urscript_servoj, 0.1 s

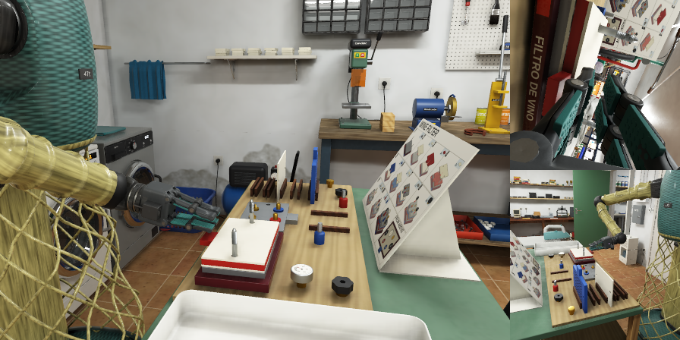R joints 73 57 51 133 -34 89 29, 592 -243 957, 97 -6 -22, 22 -2 98, 14. Torso joints 818. Base. Camera 793 -949 1266, -14 95 -27, 99 14 0
servoj([1.2824, 0.9924, 0.8918, 2.3253, -0.5921, 1.5515, 0.4983])
rq_move(223)
set_torso([0.818])
set_base([0.000, 0.000, 0.0000])

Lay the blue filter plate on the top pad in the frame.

servoj([1.3349, 0.9375, 0.9528, 2.3783, -0.3827, 1.5625, 0.4352])
set_base([0.000, 0.000, -0.0003])
